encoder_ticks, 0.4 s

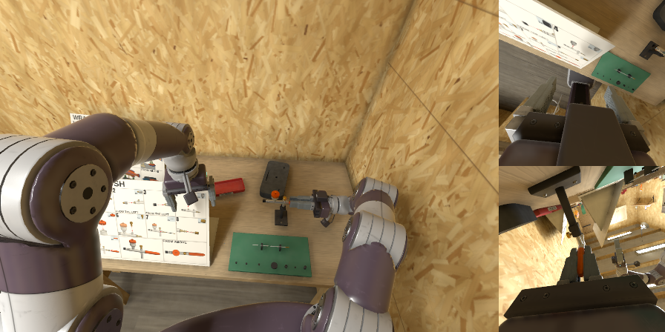R joints 38 77 19 58 -111 -100 32, 478 -256 115, 25 97 0, -96 25 14, 12. L joints -19 15 5 107 0 53 19, 407 72 291, 0 0 -100, 0 -100 0, 94. Torso joints 796. Base. Camera 21 -15 813, 68 -12 -72, -17 -99 0
2481,2924,2262,2712,780,909,2415,12,1836,2219,2103,3266,2048,2652,2260,94,796,0,0,2048

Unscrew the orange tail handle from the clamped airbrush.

2486,2911,2292,2696,773,912,1855,6,1836,2220,2103,3264,2048,2653,2260,94,796,0,0,2048
